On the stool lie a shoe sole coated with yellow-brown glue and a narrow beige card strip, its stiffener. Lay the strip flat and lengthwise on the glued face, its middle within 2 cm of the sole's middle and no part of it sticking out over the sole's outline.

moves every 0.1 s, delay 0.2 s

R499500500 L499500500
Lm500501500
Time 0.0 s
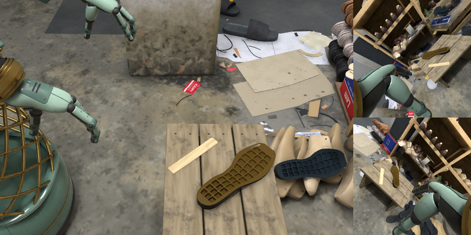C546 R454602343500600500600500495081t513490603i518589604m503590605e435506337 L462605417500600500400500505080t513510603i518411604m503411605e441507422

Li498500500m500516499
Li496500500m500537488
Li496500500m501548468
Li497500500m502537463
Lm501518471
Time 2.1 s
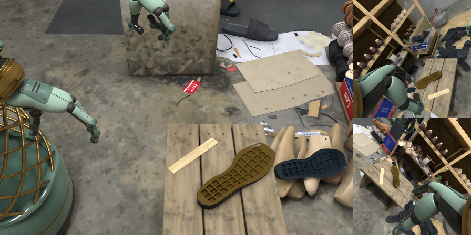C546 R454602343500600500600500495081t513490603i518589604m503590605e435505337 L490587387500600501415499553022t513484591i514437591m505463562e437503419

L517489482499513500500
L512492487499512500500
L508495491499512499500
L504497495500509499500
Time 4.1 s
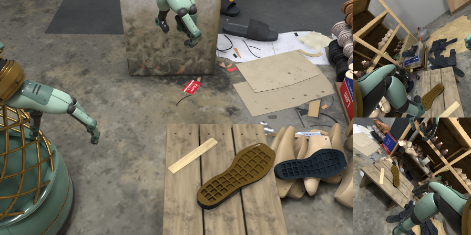C546 R454604343500600500600500495081t513490603i518589604m503590605e435507337 L500581376500600501435500576028t513489590i513433591m505463562e445516423

R499520500e501521500 L499520500e501523499
R499523500e503525500 L499523500e502525500
R499525500e505526500 L499524500e502525500
R499522500e503523500 L499522500e502523499
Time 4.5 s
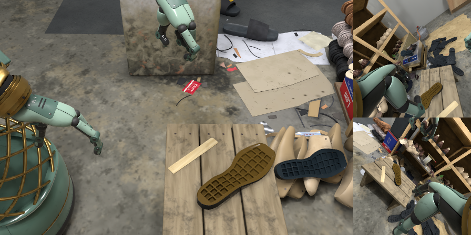C546 R454611343500600500600500495081t513490603i518589604m503590605e435514337 L500589376500600501435500576028t513489590i513433591m505463562e445523423

R499519500e501520500 L498519500e501522499
R499519500e500520500 L498518500e501522500
R499520500e500521499 L499519501e501523500
R499520500e500521499 L499521501e501524499
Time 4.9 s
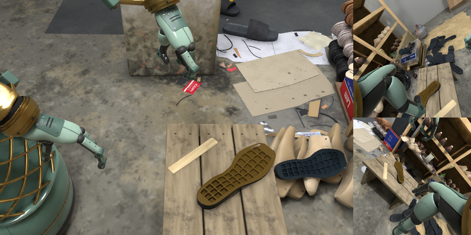C546 R454621343500600500600500495081t513490603i518589604m503590605e436524337 L500599376500600501435499576028t513489590i513433591m505463562e445532423

R500521501e500522500 L499521500e501524499
R500522501e501522500 L499521500e501524499
R499520500e500521500 L499520500e501523500
R499519500e500519500 L499519500e501522500
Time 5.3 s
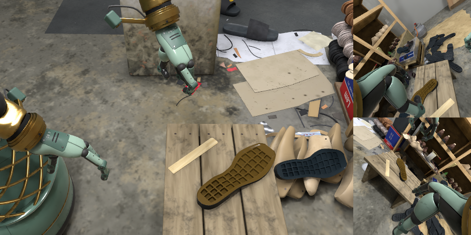C546 R454630343500600500600500495081t513490603i518589604m503590605e436533337 L500608376500600501435500576028t513489590i513433591m505463562e445542423

R499519500e500520500 L499519500e501522500
R499520500e501522499 L499520500e501523500
R499520500e501521499 L499520500e501523500
R500520500e500521500 L499520500e501522500
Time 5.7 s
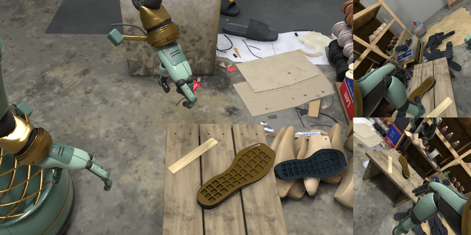C546 R454639343500600500600500495081t513490603i518589604m503590605e436542337 L500616376500600501435500576028t513489590i513433591m505463562e445551423

R500519500e500520500 L499519500e501522499
R499519500e500520500 L499518500e501521500
R499519500e500520500 L499518501e501521500
R499519500e500519500 L499519501e501521500
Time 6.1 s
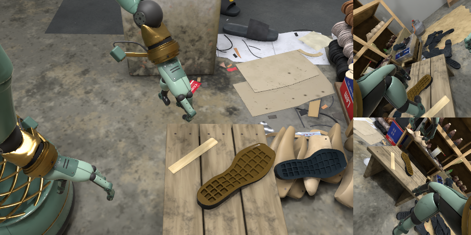C546 R454649343500600500600500495081t513490603i518589604m503590605e436553337 L500626376500600501435499576028t513489590i513433591m505463562e445561423

R500520500e501521499 L499520500e501522499
R500519500e500520499 L499520500e501522499
R499519500e500520500 L499520500e501522500
R499519500e500520500 L499518500e501522500
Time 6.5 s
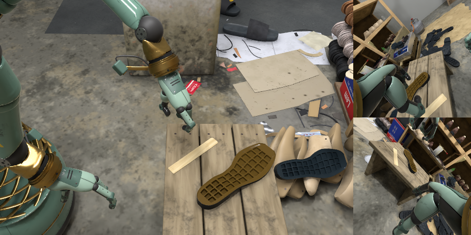C546 R454656343500600500600500495081t513490603i518589604m503590605e436560337 L500634376500600501435500576028t513489590i513433591m505463562e445568423

R500519500e500520500 L499518500e501522500
R500519500e500520500 L499519500e501522500
R499520500e501521500 L499520500e501522500
R499520500e501521500 L499520500e501522499
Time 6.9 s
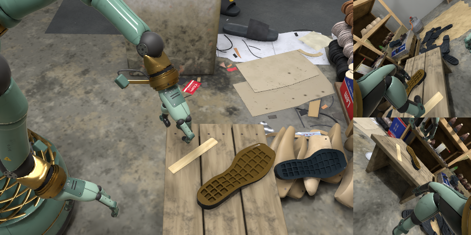C546 R454665343500600500600500495081t513490603i518589604m503590605e436568337 L500642376500600501435500576028t513489590i513433591m505463562e445577423

R500519500e500520500 L499519500e501522499
R500519500e500520499 L499519500e501522500
R499519500e500520499 L499519501e501522500
R499519500e500520500 L499519501e501522500
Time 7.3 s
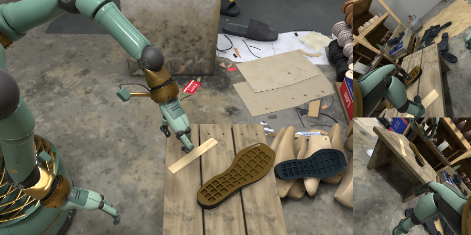C546 R454674343500600500600500495081t513490603i518589604m503590605e436579337 L500652376500600501435500576028t513489590i513433591m505463562e445587423

R500517500e498518500 L499517500e500521500
R500513500e496514500 L499513500e500519499
R500509500e498510500 L499509500e500514499
R500506500e500507500 L500505500e501508499
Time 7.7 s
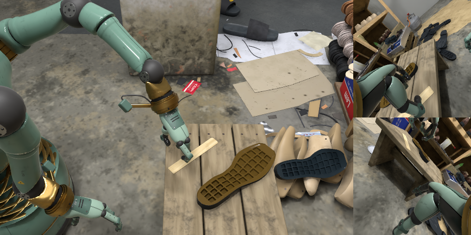C546 R454682343500600500600500495081t513490603i518589604m503590605e436585337 L500659376500600501435500576028t513489590i513433591m505463562e445594423

Re502504500
hold
hold
L499501500
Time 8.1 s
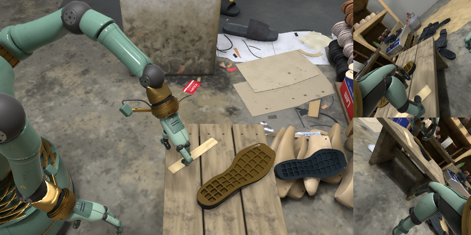C546 R454684343500600500600500495081t513490603i518589604m503590605e435587337 L500662376500600501435499576028t513489590i513433591m505463562e445597423

hold
L499502500t500495500i500505501
R499500501 L499507500
L499514500499500500500
L499520500i500503499
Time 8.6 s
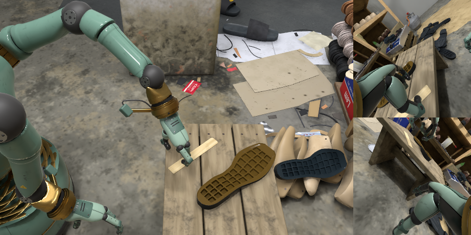C546 R454684343500600500600500495081t513490603i518589604m503590605e435587337 L500662376500600500435500576025t513487591i513435591m505463562e445597423

L500521500t500503500i500501500
L500518500t500500499i501504499
L499514500500501499500t501492498i502510497m500500498
L499509500t500498500i500499500m499500500
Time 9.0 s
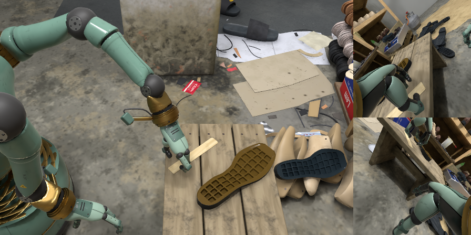C546 R454684343500600500600500495081t513490603i518589604m503590605e435587337 L500670376500600500435500576021t513484591i514438591m505463562e447601423

L499506501500500500500m500500501
Lm500500501
Lt500503501
L500502500t500503501i499496501
